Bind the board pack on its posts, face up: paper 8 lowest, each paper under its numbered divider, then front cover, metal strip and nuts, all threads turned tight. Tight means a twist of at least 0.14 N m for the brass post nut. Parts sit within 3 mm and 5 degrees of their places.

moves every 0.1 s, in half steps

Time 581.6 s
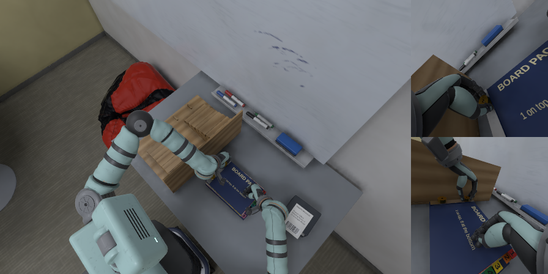C563 R523763314451587505509500600000t511546601i518540604m504533599e539745218 L502760347502600504442504418016t518475604i520446606m505447605e431674351

L501498498
Lt495475489
hold
Lt497481493i498511496m500508496
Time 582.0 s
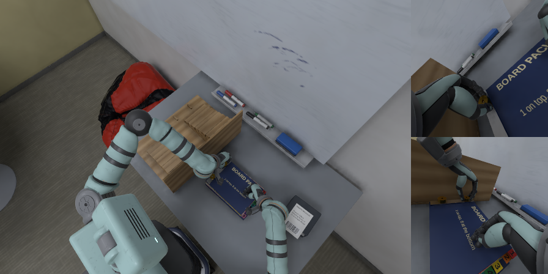C563 R523763314450587505509500600000t511546601i518540604m504533599e539745218 L502761347503600504437505423016t517475604i520446606m505447605e430674351

Lt499494498i499503499m500503499
L499498502t501501500i500499500m500501500
Lt501501500i500498500m500499500
Lt501501500i500498500
Lt500502500i500497500m500498500
Lt500504500i500496500m500497500
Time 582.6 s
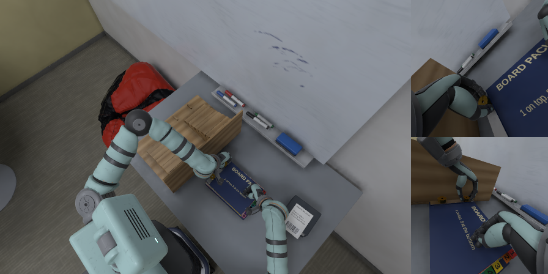C563 R523763314451587505509500600000t511546601i518540604m504533599e539745218 L502760347503600504437505423021t518478604i520443606m505444605e430674351

Lm500497500
Lt498502500
Lt497500500
Lt496500500i500501500
